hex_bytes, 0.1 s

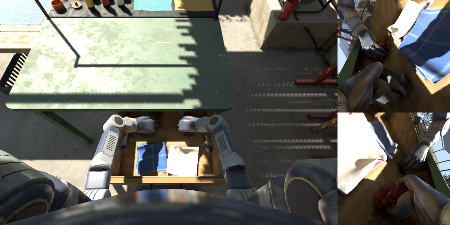R 86 822 314, 0 92 39, -100 0 0, 26, tips 16 21 124, 21 63 125, 4 62 125, -12 58 121, -28 59 110. L -107 823 313, 0 92 39, -100 0 0, 32, tips 15 -23 124, 22 -70 125, 4 -71 125, -13 -71 122, -27 -73 109. Base. Head 0 64. Camera 1480, 0 90 44, 100 0 0

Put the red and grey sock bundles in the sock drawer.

8008008008008008007D480078D80080089A80D8008A680D80089980080088D80080080080080080080042A8008A37F37F376A80080079D80080D7B58018007C17F4800800800800800
